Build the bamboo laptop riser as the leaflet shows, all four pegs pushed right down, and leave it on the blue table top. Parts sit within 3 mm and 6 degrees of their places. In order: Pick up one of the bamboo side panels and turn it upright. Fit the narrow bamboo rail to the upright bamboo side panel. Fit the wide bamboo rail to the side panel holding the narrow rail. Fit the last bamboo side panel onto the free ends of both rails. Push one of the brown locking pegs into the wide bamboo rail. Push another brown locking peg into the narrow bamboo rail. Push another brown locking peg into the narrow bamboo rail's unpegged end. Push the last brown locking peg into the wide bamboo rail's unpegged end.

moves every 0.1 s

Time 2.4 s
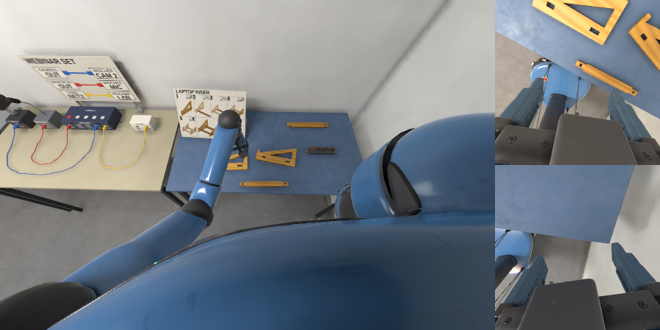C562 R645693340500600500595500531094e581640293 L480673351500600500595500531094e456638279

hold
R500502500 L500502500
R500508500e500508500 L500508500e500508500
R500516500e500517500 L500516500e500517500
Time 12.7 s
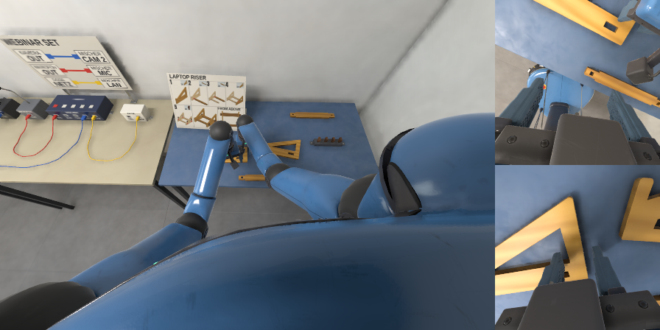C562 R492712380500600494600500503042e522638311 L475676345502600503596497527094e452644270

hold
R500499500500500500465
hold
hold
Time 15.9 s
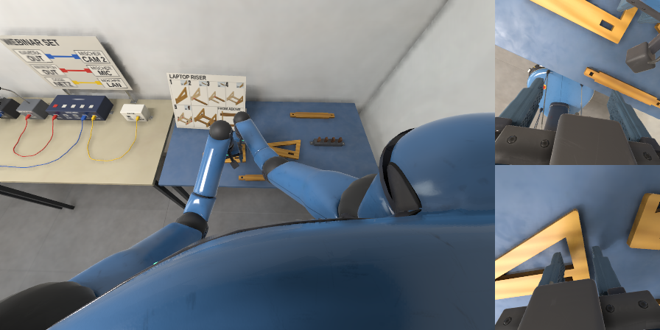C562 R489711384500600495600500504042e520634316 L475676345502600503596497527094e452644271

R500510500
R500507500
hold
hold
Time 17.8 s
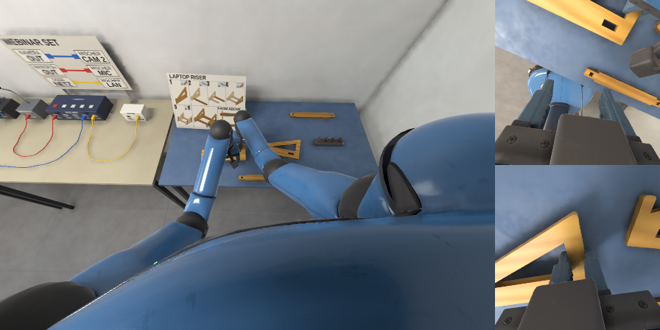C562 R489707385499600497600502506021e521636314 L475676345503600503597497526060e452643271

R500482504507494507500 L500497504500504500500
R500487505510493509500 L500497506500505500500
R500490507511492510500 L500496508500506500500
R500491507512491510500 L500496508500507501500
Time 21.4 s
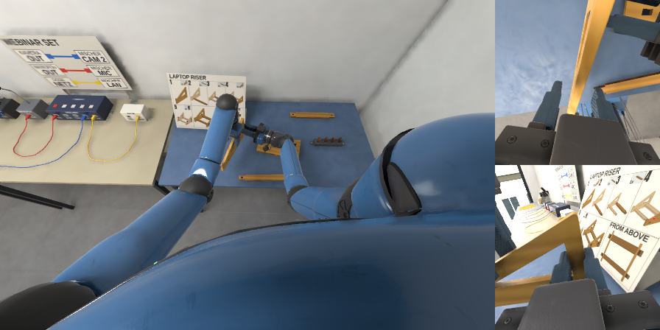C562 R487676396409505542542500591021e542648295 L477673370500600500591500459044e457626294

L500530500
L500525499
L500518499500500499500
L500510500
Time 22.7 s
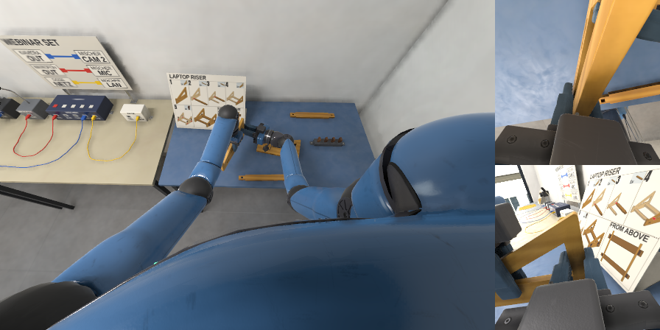C562 R487676396409506542542500591021e542648295 L477685370500600499591500459016e456627293

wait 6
R500499499500500500521
hold
hold
hold
hold
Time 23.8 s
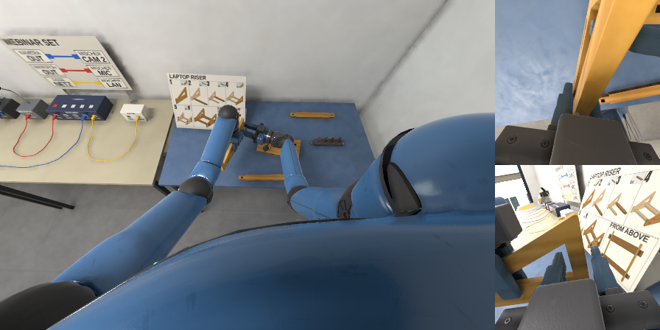C562 R487675395409506542542500591042e542648295 L477685370500600499591500459016e456627293

R500500500
R502500499
R505500497
R511500494
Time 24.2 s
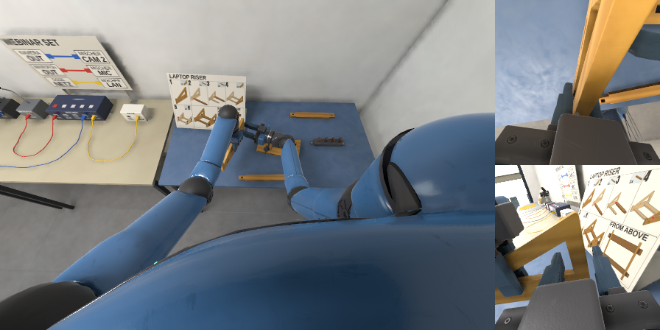C562 R489676395409506541542500591042e542649294 L477685370500600499591500459016e456627293

R518500491500499499500
R522502486499498497500
R523506481498498494500
R519509478498497490514
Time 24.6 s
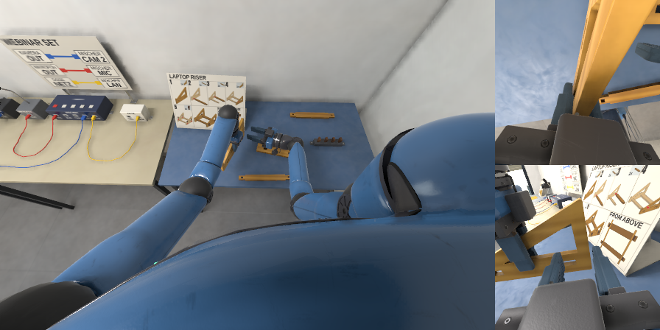C562 R498678388409513539539499592042e544650289 L477685370500600499591500459016e456627293

R514511475498495486500
R510513474497494484500
R508514475497494483500
R507514475497493483500
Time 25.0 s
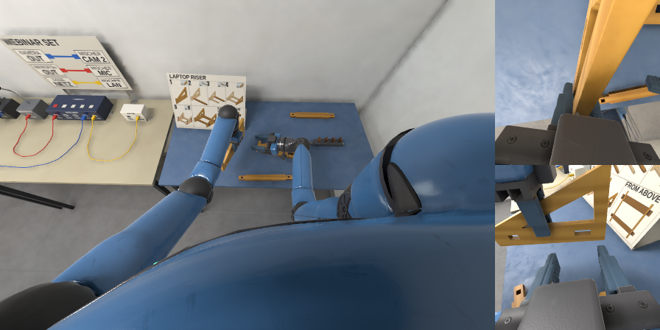C562 R503683377412537530530494595056e544652281 L477685370500600499591500459016e456627293

R507514475496494484500
R507514476496494484500
R506514475497494483500
R506513475497494483500
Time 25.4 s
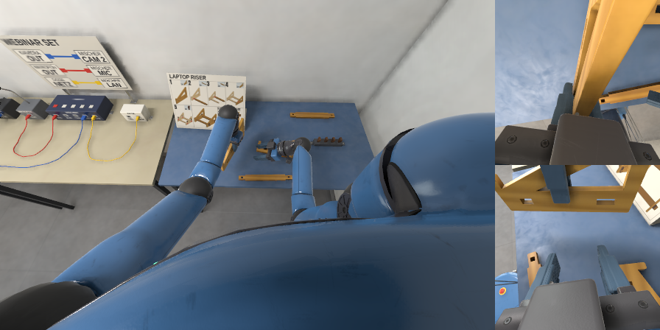C562 R505689367420557521521493597056e543653275 L477685370500600499591500459016e456627293

R507514476496494483500
R507514476496494483500
R507514476496494484500
R508514476496494484500
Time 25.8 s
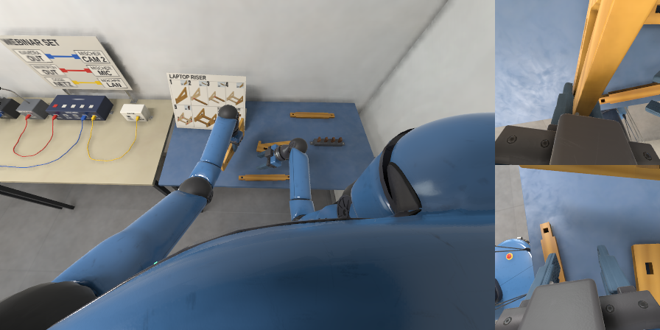C562 R509695356436576511511495599056e542654270 L477685370500600499591500459016e456627293

R508514476496494483500
R508516477497494484500
R507518479497495485500
R506518483497496488500
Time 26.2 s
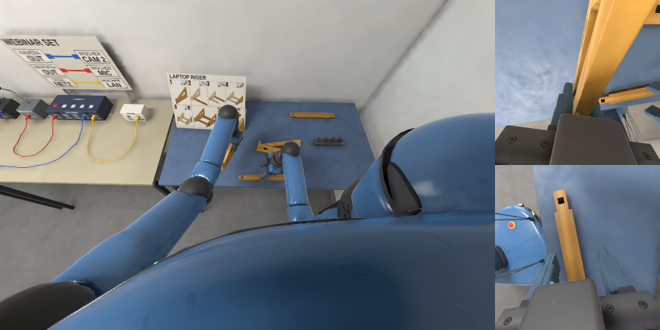C562 R512704345458591501501499600056e542654265 L477685370500600499591500459016e456627293

R504514489498497492500
R502509494
R501504498500500499500
R500501499500500499500
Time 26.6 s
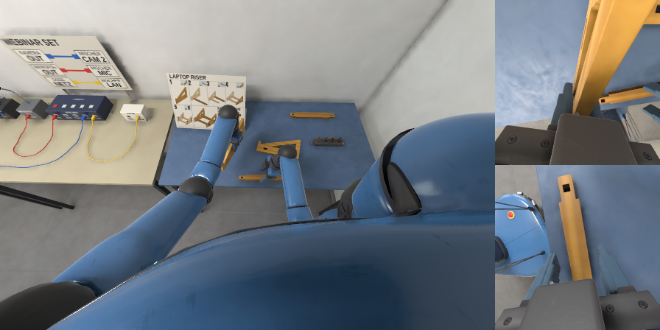C562 R513707343463593499499500600056e542654264 L477685370500600499591500459016e456627293

hold
hold
hold
R500503500
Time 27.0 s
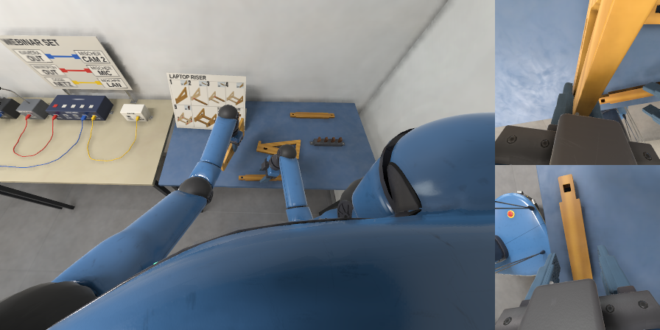C562 R513707343464593499499500600056e542654264 L477685370500600499591500459016e456627293

R500507500500500501500
R500511500
R500512500
R499509500
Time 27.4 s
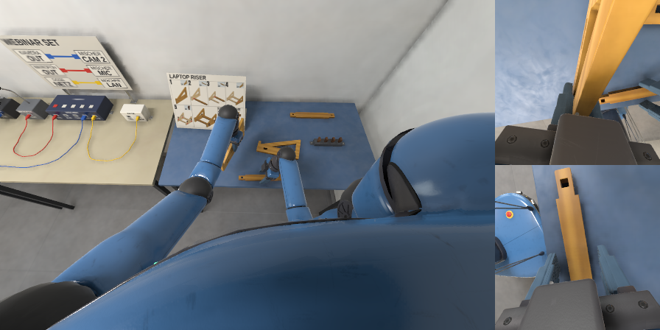C562 R513712343463593499499501600056e542654264 L477685370500600499591500459016e456627293

R500506500
R500503500
hold
R500500499500500500460
R500500499500500500460
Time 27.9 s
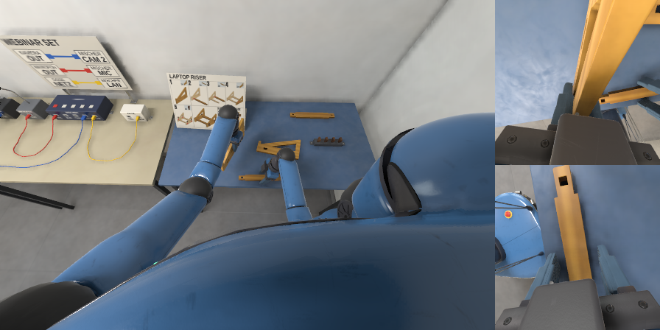C562 R513713343463593499499500600056e542654264 L477685370500600499591500459016e456627293

R500500499500500500460
R500500499500500500460
R500500499500500500465
hold
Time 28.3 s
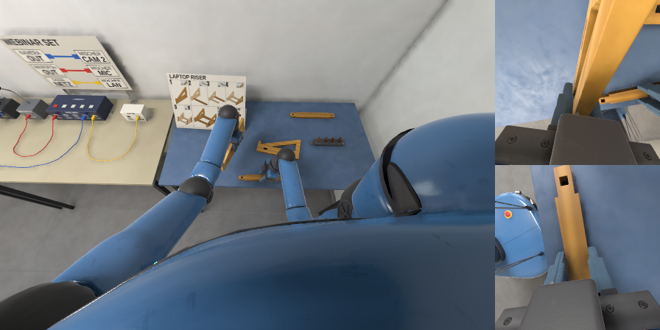C562 R513713343463593499499500600031e542654264 L477685370500600499591500459016e456627293

hold
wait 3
R500496500
R500492500
R499485500 L499499500
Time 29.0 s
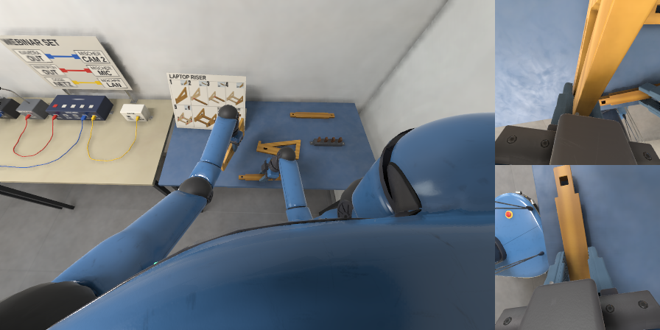C562 R513711343463593499499500600031e542654264 L477685370500600499591500459016e456627293

R496480499500501500500 L496500499500499500500
R489475499500502500500 L488500497500497499500
R483473498500502499500 L480501496500495499500
R476473498500503499500 L474502495500493499500
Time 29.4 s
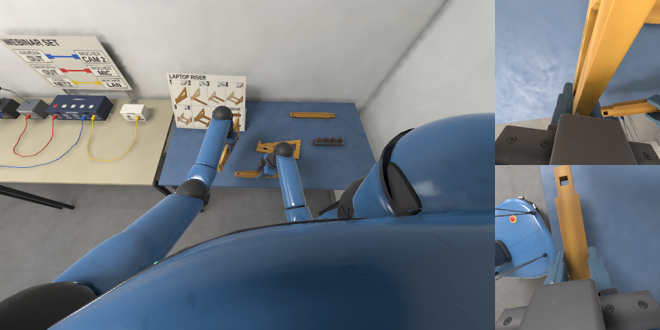C562 R509702342464593501501500600031e542654263 L472686369501600499593499463016e453629292

R473476498500503499500 L471504493499492499500
R479482498499503499500 L476503495499493499500
R486488499 L484501497500496499500
R493494500500501500500 L493499499500498500500
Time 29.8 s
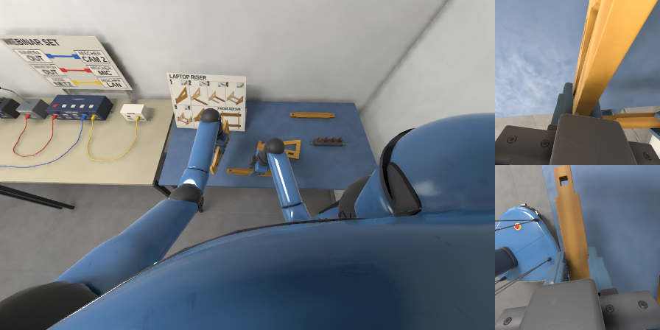C562 R500694342465594501506500600031e542654266 L462687367503600499596497472016e449632289

L499500499
hold
hold
hold
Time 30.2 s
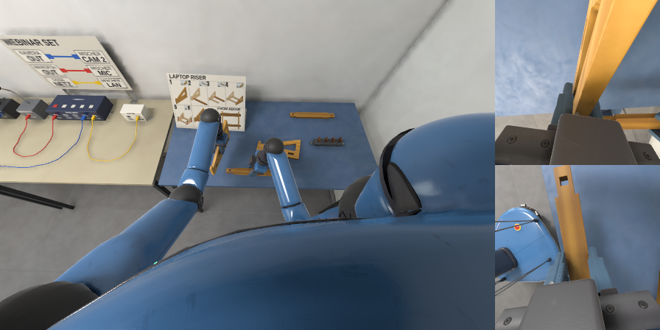C562 R499693342465594502506500600031e542654266 L461687367503600498596497473016e448632289

hold
L500499499
L500498499
hold
hold
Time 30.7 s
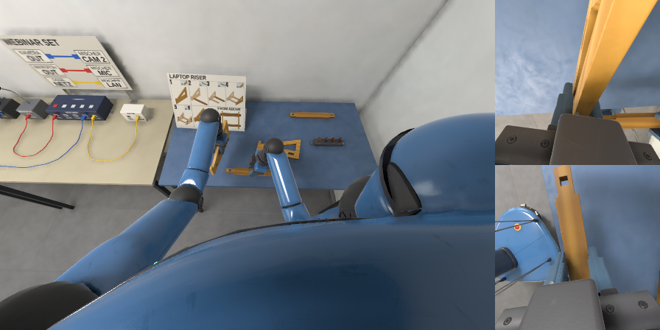C562 R499693342465594502506500600031e542654266 L461687367503600498596497473016e448632289

R500499499
hold
B501499499
B504495496
B509489493
B514482489
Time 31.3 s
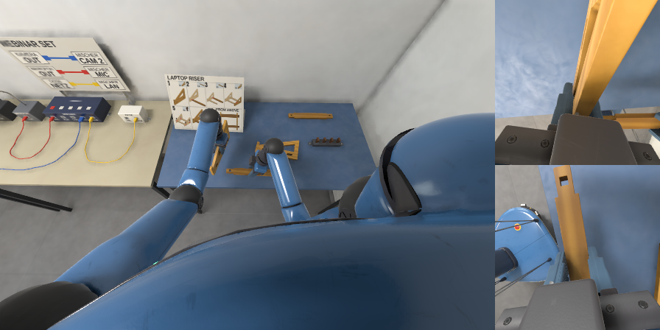C562 R499693342466594502506500600031e543654267 L462687367503600499596497473016e449632290

B518477485
B522472482
B526467479
B528463476
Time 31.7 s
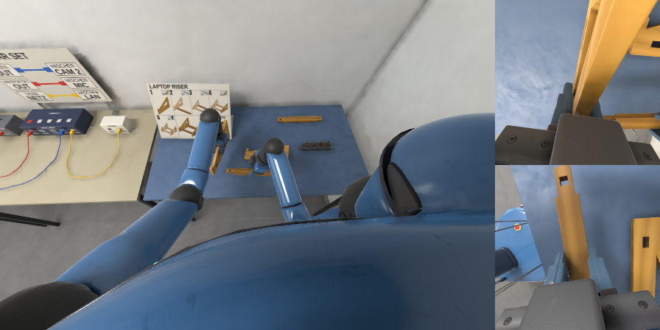C562 R499693342466594502506500600031e544654267 L461687367503600499596497473016e450632291

B530461474
B532458473
B534456471
B535455470
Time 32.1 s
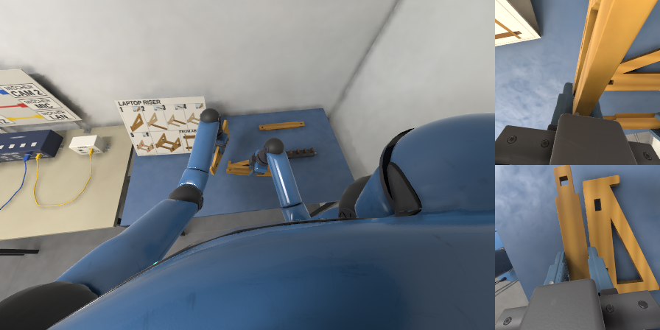C562 R499693342466594502506500600031e542654266 L461687367503600499596497473016e448632289

B535455470
B534455471
B533456472
B531459473
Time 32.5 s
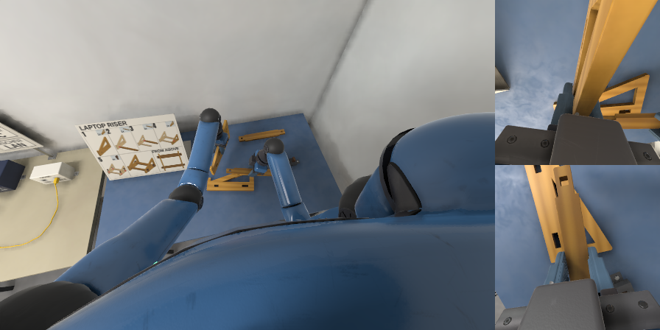C562 R499693341465594502506500600031e542654265 L461687367503600498596497473016e448632288

B529462475
R500499499 B527466478
B524470481
B519475483
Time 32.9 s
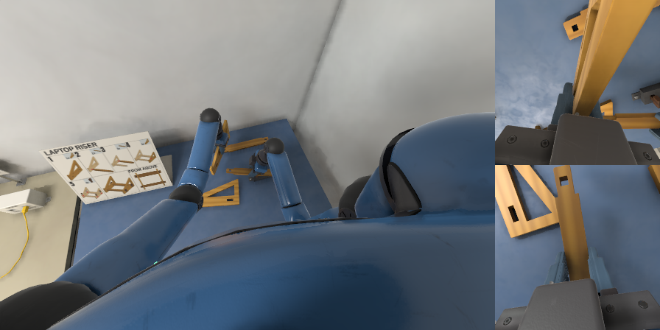C562 R499693342465594502506500600031e542654266 L461687367502600498596497473016e449632290

B515481487
B511486491
B507492494
hold
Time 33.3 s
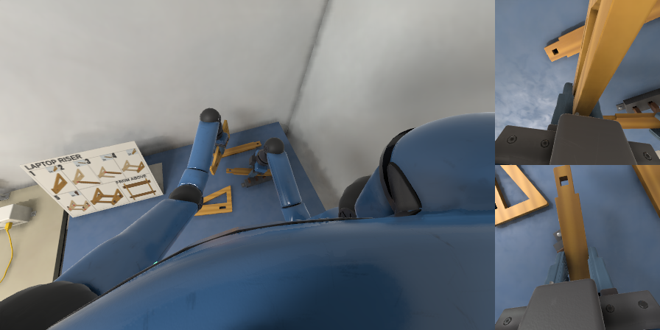C562 R499693342465594502506500600031e541654265 L461687367502600498596497473016e448632288

hold
R493497498 L492500497500498499500
R486495498500502499500 L485501496500496499500
R477492499500503499500 L476502495500494499500
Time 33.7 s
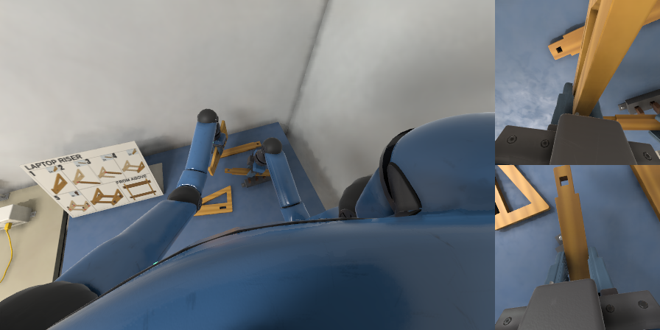C562 R496692342466594502507500600031e542654267 L458688366503600498597496475016e447633288

R469491498500503499500 L469503494500492499500
R466492498500503499500 L470503493500492499500
R468494499500503499500 L476502494500494499500
R474496500 L487500497
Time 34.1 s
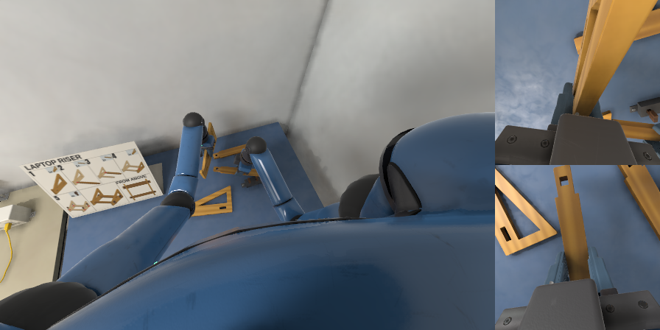C562 R482689341468595504512500599031e539653271 L446689363505600499599494486016e441636284

R481498501 L496499499500499500500
R488500501
R493500501
hold
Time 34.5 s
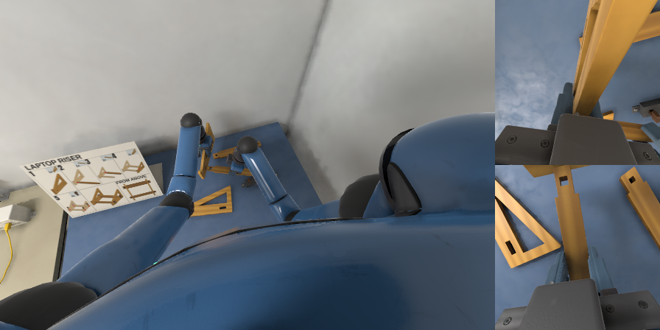C562 R476689341468595504512500599031e536653274 L445689363505600499599494487016e440636284

R499499500
hold
L500499499
hold
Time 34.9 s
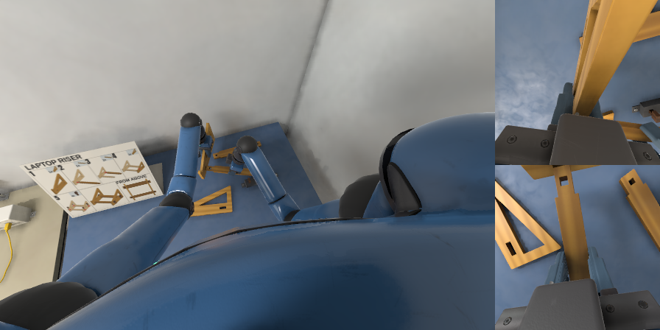C562 R476689342468595504512500599031e536653274 L445689363505600499599494487016e440636284

hold
L501499500
R501499499
L501499500
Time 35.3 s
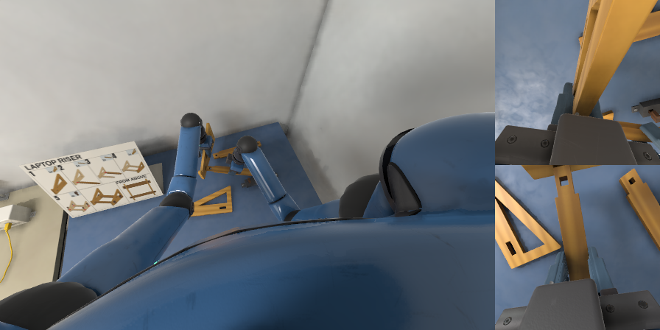C562 R476689341468595504512500599031e536653274 L445689363505600499599494487016e441636284

hold
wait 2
R498500500
R496501500
R496501500
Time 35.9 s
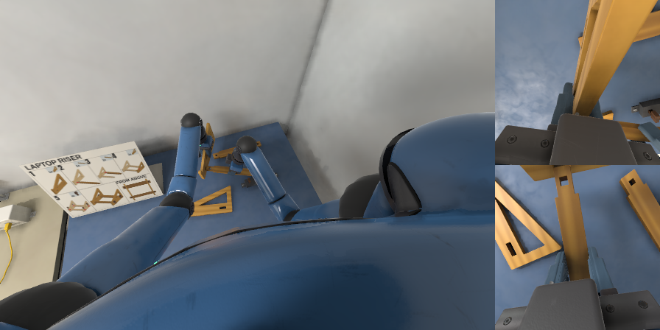C562 R475689342468595504512500599031e536653274 L445689363505600499599494487016e441636284

R496500500
R496499501
R496499501
hold
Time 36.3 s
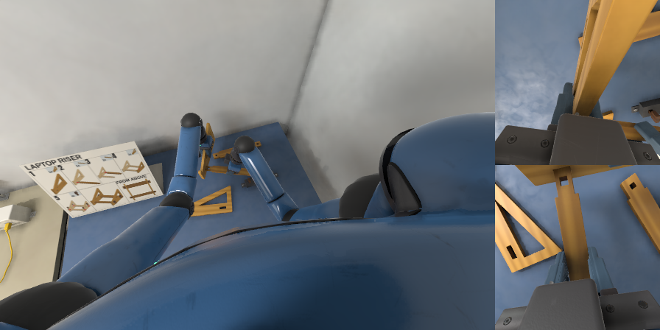C562 R473689342468595504512500599031e535653275 L445689363505600499599494487016e441636284

hold
hold
R496500500
R492500500
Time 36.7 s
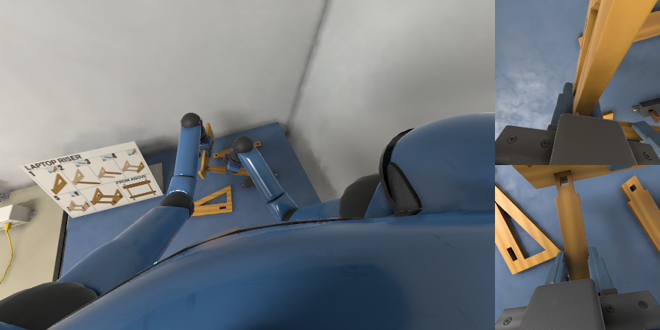C562 R472689342468595504512500599031e534653275 L445689363505600499599494487016e440636284

R489501501501501501500
R488501501
R489501501500500501500
R491501501500500502500
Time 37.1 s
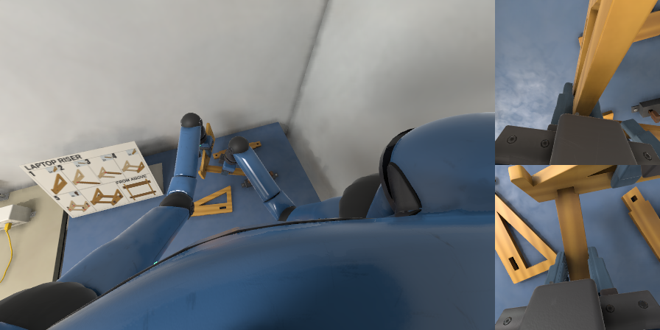C562 R467690343466594505513500599031e533652277 L445689363505600499599494487016e441636284

R494501501
R496500500
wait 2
L500499500
hold
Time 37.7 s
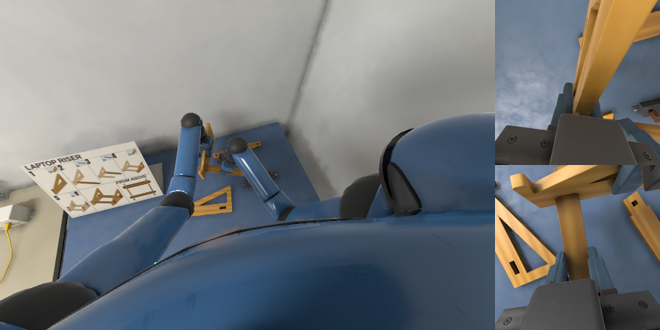C562 R465690343465594505513500599031e532652277 L445689363505600499599494487016e441636284

R500500500500500500525
hold
hold
hold
hold
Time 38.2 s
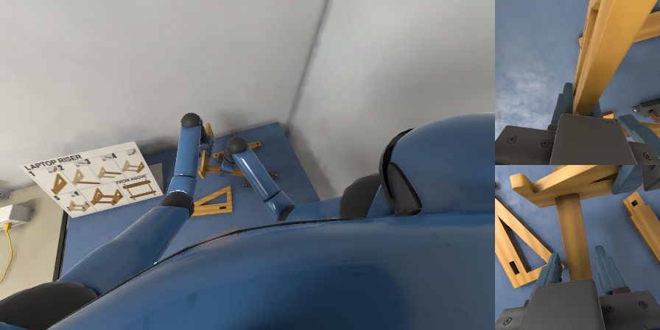C562 R465690343465594505513500599049e532652277 L445689363505600499599495487016e441636284

hold
R500499500
R500496500
R501491500
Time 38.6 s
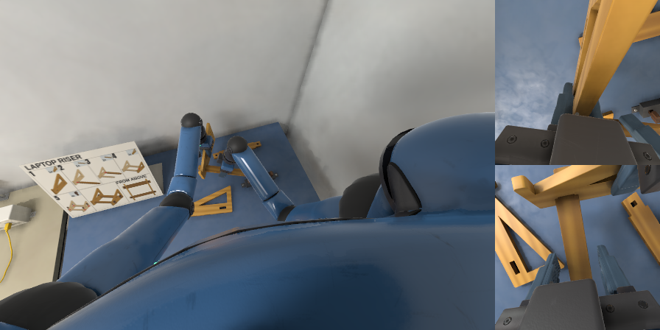C562 R465690343465594505513500599056e532652277 L445689363505600499599495487016e441636284

R501485502500499501500
R501481507500498501500
R503484518499495500500
R505490529499493500510
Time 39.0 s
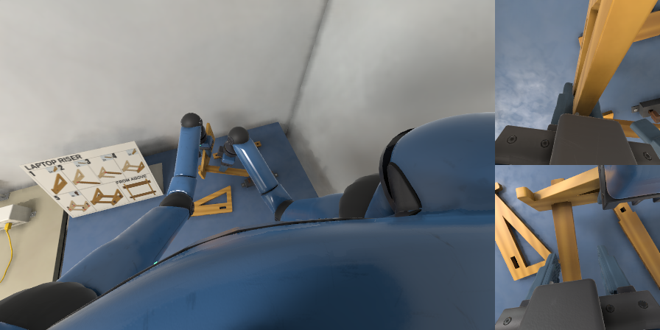C562 R466683347465593503509500600056e530651282 L445689363505600499599495487016e441636284

R507501537499491500500
R508510541499489501500
R509517541500488501500
R510523538500487500500
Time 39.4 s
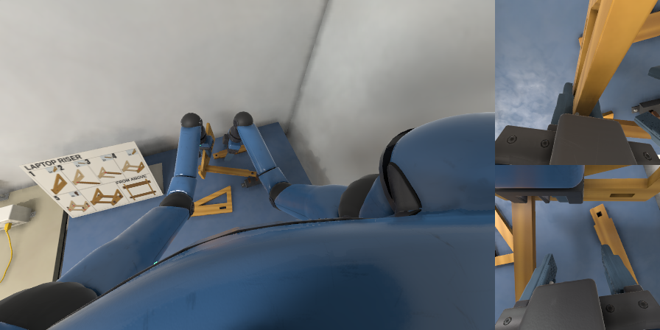C562 R470688366464593495490502599066e526646296 L445689363505600499599495487016e441636284

R510527536501488500500
R511529534502489501500
R510530530502490501500
R509529525502491500500
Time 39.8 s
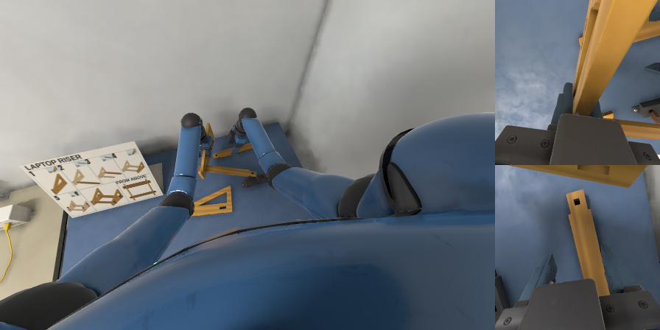C562 R474699379464593490475501597066e524638311 L445689363505600499599495487016e441636284

R506523516502494499500
R504515508501497499500
R502507503501499500500
hold
